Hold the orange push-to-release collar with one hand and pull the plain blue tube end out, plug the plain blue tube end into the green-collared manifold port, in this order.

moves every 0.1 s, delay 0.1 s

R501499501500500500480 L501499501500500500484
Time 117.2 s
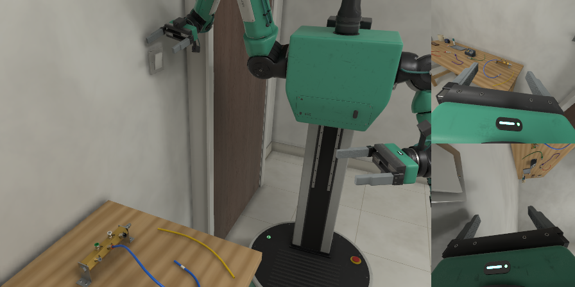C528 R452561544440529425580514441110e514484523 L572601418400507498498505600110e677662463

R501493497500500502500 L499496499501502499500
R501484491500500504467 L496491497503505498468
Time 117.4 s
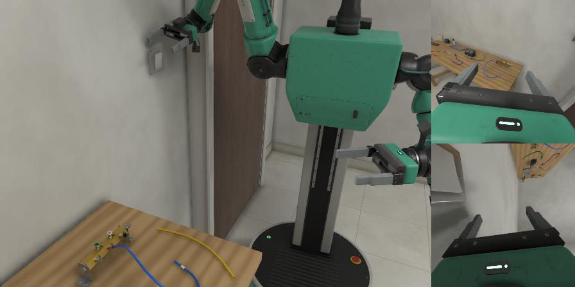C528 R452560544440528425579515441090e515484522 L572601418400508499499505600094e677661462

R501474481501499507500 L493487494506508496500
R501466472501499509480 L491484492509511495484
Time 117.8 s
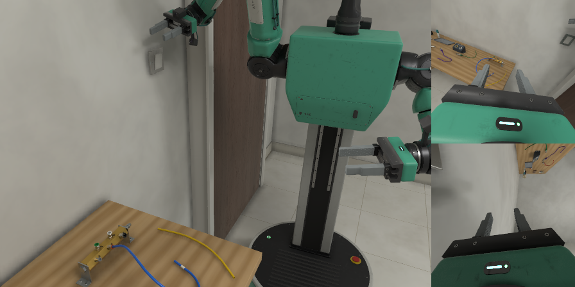C528 R452547531438521425578526443049e531486509 L568595415402514517515491598062e671653447

R499474451504495518500 L488482494511515494500
R497487447507494519480 L487483495512516494484
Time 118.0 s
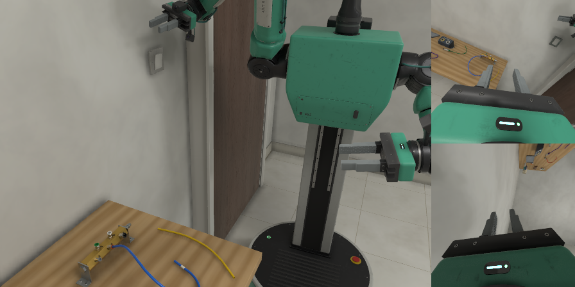C528 R452542523438517423577535446029e536488505 L566592413405517526523484596047e669650443

R493501448510494520500 L486485496512516495500
R488514453512495520500e499536456 L486488496512514495500
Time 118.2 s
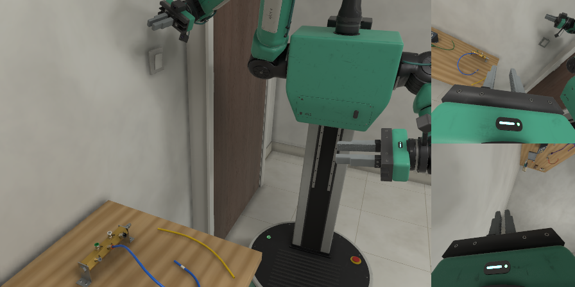C528 R451541507440512421571553454009e543496492 L562588412411517542536472589031e661641434

R483522458514496521500 L486488497512514495500
R479526462515498522500 L486488497512515496500
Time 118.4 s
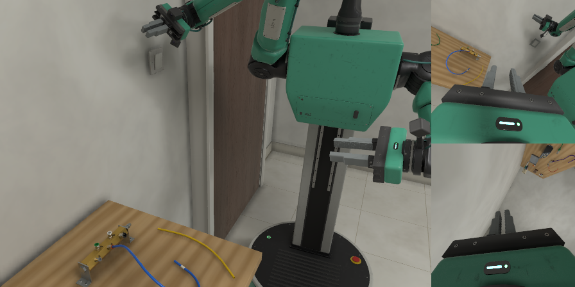C528 R447546497441511420563568463009e541505482 L559586410417516553544462581031e656637430

R477526467516499523500 L486489497514515496500
R477522471516499524500 L485490496514514496500e467482492
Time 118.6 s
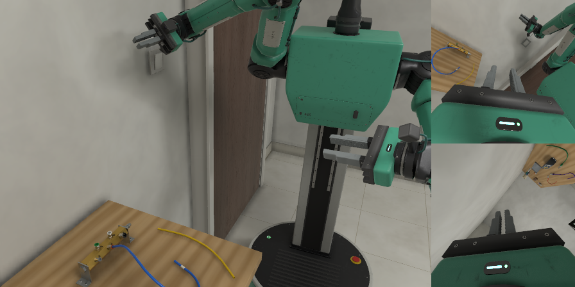C528 R442552489440510421550582472009e539515474 L556584409424513564552452571031e649632427

R477519472515499524500 L484490497515513496500
R479516472514498524500 L482490497516512496500
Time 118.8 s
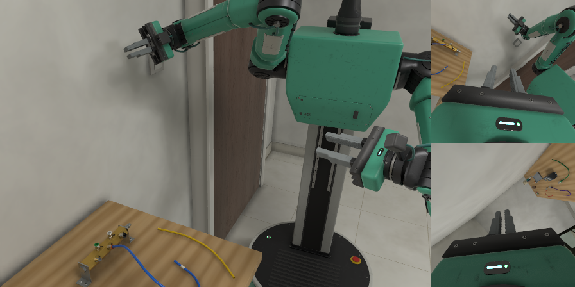C528 R437556482439508421534592483009e536525468 L552582408431507573557443559031e642629426

R482513472513497525500e493542479 L481491496516511496500
R485510472512496526500e493540483 L480492495517510496500
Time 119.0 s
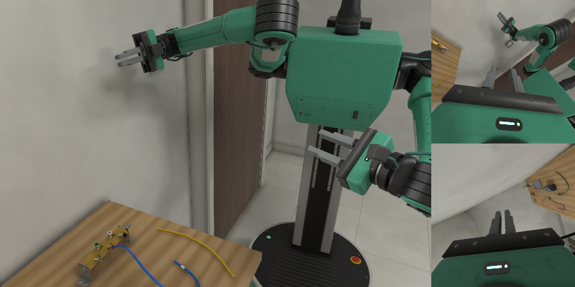C528 R434559477440505420521597491009e535529465 L549580407437501577559436549031e639627426

R488508471512495525500e496539485 L478494495518508495500
R492507469512494525500e498539487 L476496495518505494500
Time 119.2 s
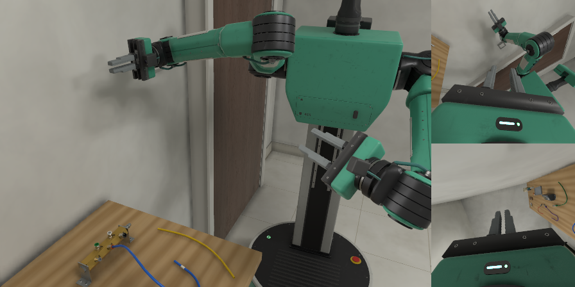C528 R430562469443500418496600502009e533542460 L543579405443490582559426532031e629622426

R496507467511492525500e497538489 L474496495518502492500
R500508467511490524500e496537491 L473498495518499491500
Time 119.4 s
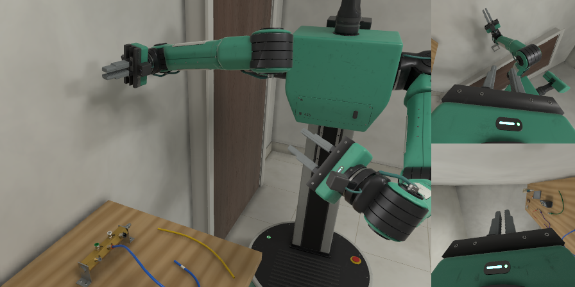C528 R429564461448496414477597510009e532550458 L537578404444482581555419520031e624620426

R503510467512489523500e497536493 L473499495517497490500
R506512466513488522500e499535494 L474502495516495488500
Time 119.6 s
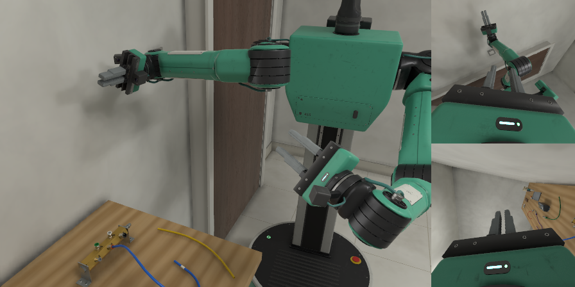C528 R429567454457496410459590515009e532558456 L530578402441476577549413510031e621619428

R510515466514487521500e500540495 L475502496515493487500
R512518469514486520500e499544496 L476504496513491486500
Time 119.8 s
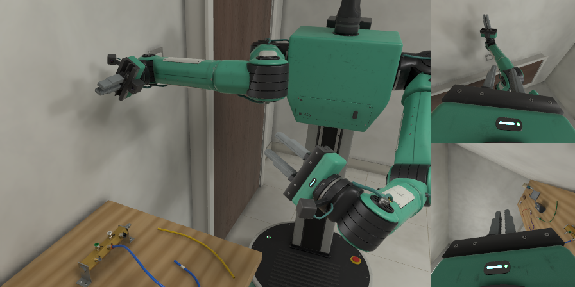C528 R431570446466499406443580520009e531566455 L524579401435473571539408502031e620621429

R513521471515486520500e499539498 L477505496512490485500
R514524473516486519500e500533500 L478506496511490485500
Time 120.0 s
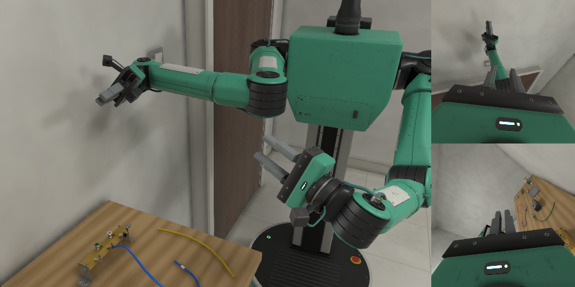C528 R434575439476505403430568521009e531575455 L519580400427475564529404496031e621622429

R514527476518486517500e500533501 L479507496510491485500
R513528479519486517500e497532503 L479506497510491484500
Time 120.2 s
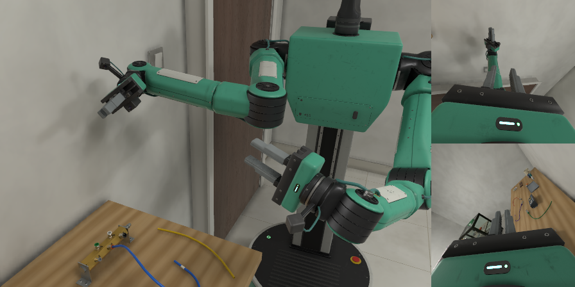C528 R437581433485516402419555521009e531582455 L514582399420479557518402489031e621623430

R512531483519487517500e498533504 L480508497509490484500
R511531487519488516500e499532505 L480508497509490484500
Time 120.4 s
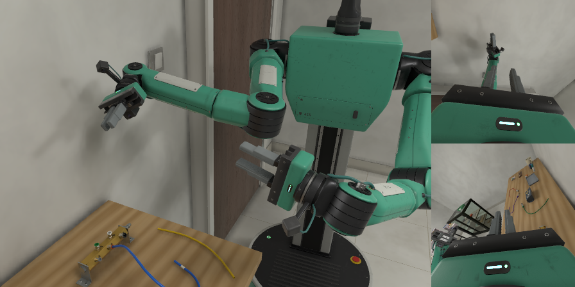C528 R439589429492529404411540519009e530589456 L509584398414485549507402483031e622623429

R509531490520489516500e499531506 L480509498509491483500
R507530493521489517500e498531507 L480510499508491483500
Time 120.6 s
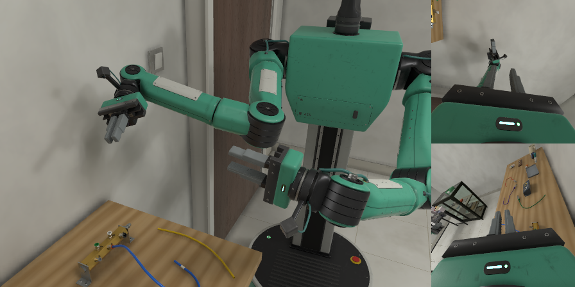C528 R441596427496542409405526516009e530596457 L504586398409493542496403476031e623622428

R505529496520490517500e498530508 L480510498507490483500
R503527499520490517500e498529509 L479512498507490483500
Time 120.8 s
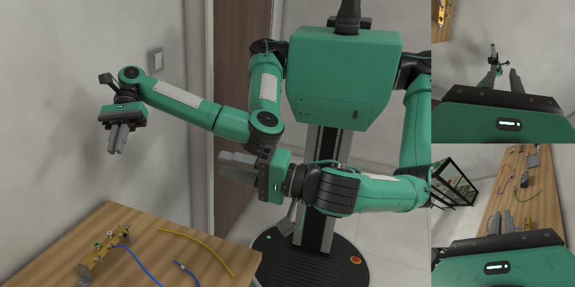C528 R442603426497555417401511511009e530602459 L499589397406503535486406470031e624619426

R501525501520491518500e498529510 L478513499507490483500
R499522502520491518500e498527510 L476515500507490482500
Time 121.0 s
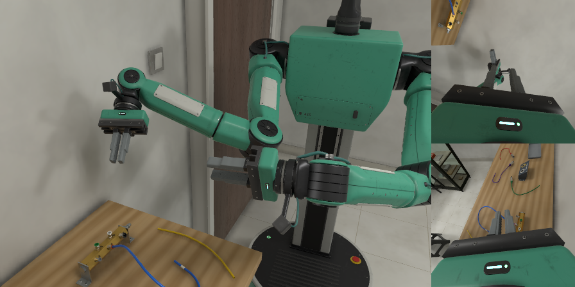C528 R442609426494567426400496504009e530609461 L494592396405513528477410464031e623615425

R497519502520491519500e498525510 L474516499505489483500
R496515502519492520500 L470519500502487484500
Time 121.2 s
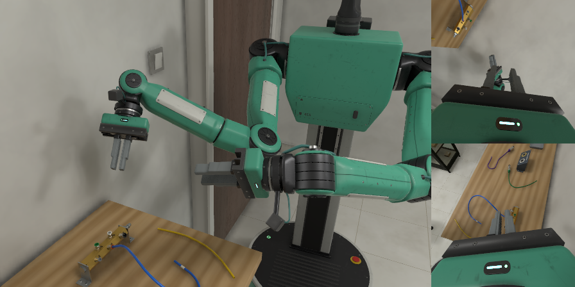C528 R441613426489576436402482495009e529614463 L488596396405524521469415458031e620610424

R496512501518492520500 L468522499499485486500
R495508500517491520500 L467521499495484490500
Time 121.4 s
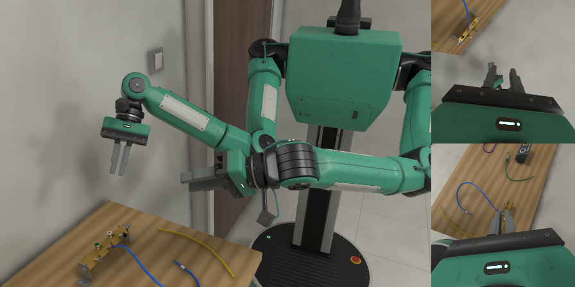C528 R440616426480582446406468486009e529620465 L481601395407534511465419454031e615605424

R495505498517491521500 L469520499490483494500e477490510
R497501495516491522500 L474517498487483498500
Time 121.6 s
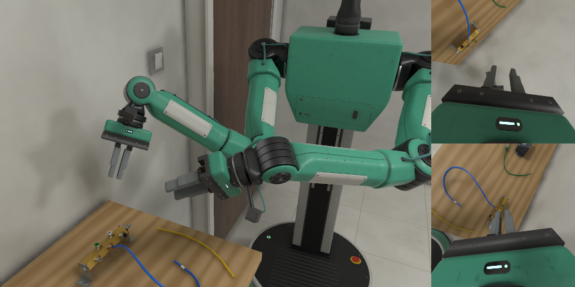C528 R439618426473584453412459477009e529622467 L475604395408538501465418454031e613603425

R499498492514491521500 L480513499486485500500
R501496490511491518500 L487509499487488501500
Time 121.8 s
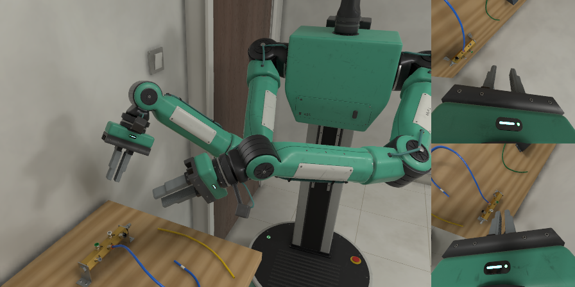C528 R438618424460583462424447463009e529629471 L468608394409538483471413461031e608602427

R502495491509493515500e502509506 L491506499489491501500
R503495493506495511500 L494504500493494500500
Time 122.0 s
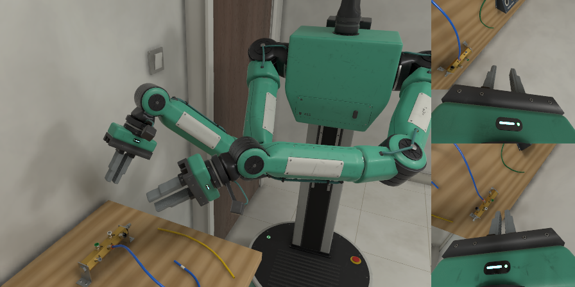C528 R438618422454581464431442456009e529630472 L466610394410536475474410465031e606603428

R503496495503497506500 L497502501496497500500
hold
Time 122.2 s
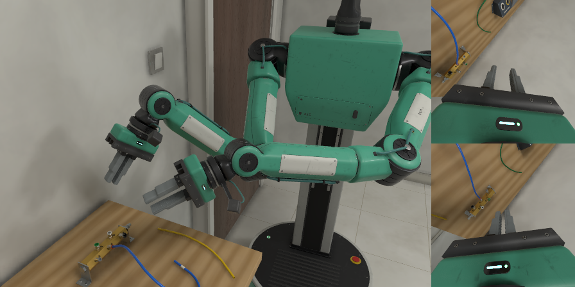C528 R439617421449579466437439451009e530632473 L465611394411534470475408469031e604604430

R501499500500499501500
hold
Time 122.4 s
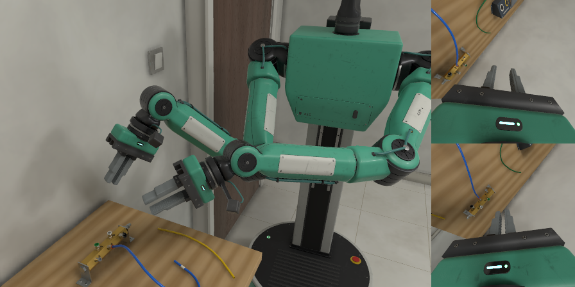C528 R438617421449579466438439451009e529632473 L465611394411534470475408469031e604604430

hold
R502498501
hold
L503498502
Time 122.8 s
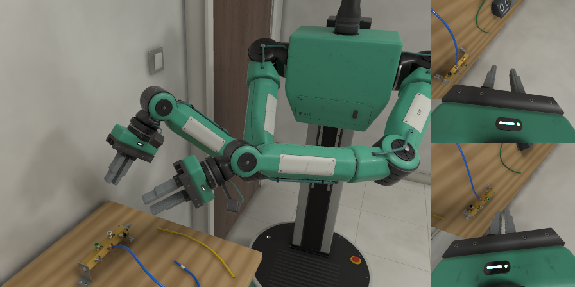C528 R439617421449579466438439451009e530632473 L465611394411534470475408469031e604604430

hold
hold
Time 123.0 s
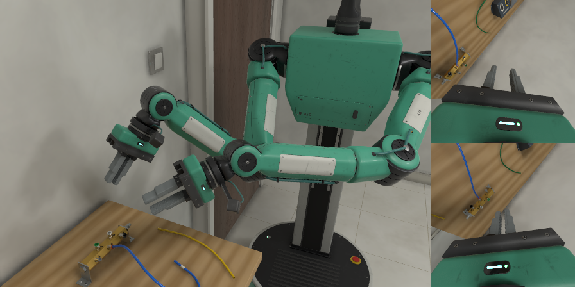C528 R439617421449579466438439451009e530632473 L465611394411534470475408469031e604604430

hold
R501500500 L502501501
R501505500e499506499 L502505501e498507501
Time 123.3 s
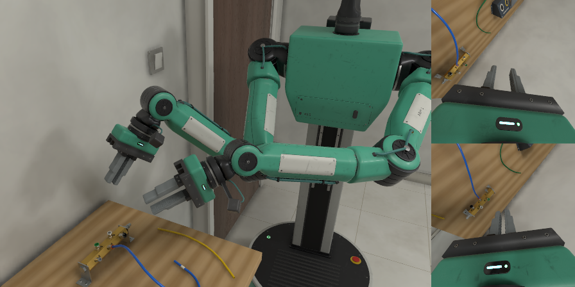C528 R439617421449579465438439451009e530632473 L465611394411534470475408469031e604604430

R501512501e499514499 L502512501e498514501
R502518501e499519499 L502518501e498519501
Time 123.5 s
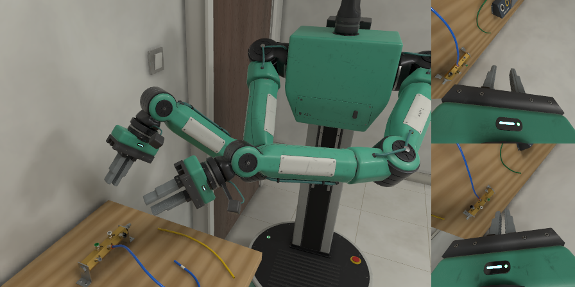C528 R439619421449579465438439451009e530636473 L465613394411534470475408469031e604608430

R501522501e500521501 L501522501e498521501
R501524501e500522501 L502524501e498522502
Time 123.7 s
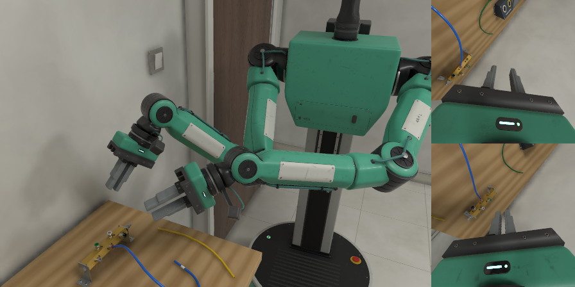C528 R439624421449579466438439451009e530640473 L465618394411534470475408469031e604612431

R501521501e499521501 L502521502e499520501
R502518500e499519500 L502518501e498518501
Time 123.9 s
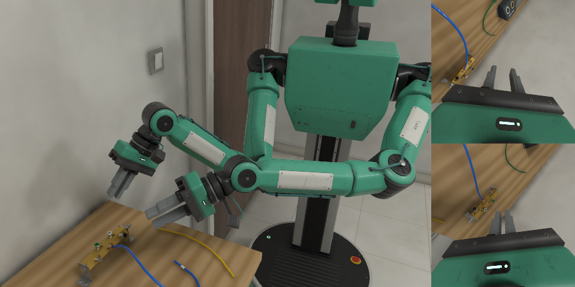C528 R438630421449579466438439451009e530645474 L465623394411534470475408469031e604617431

R502517501e499518499 L502517501e498518501
R501517501e499519499 L501518501e498518501
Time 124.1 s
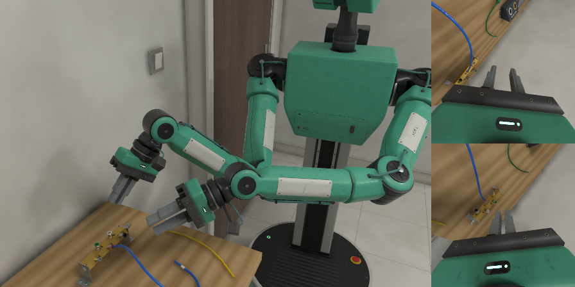C528 R439634421449579465438439451009e530649474 L465627394411534470475408469031e604622431

R501518501e498520499 L501519501e498519501
R501520500e499521500 L502520501e498521501
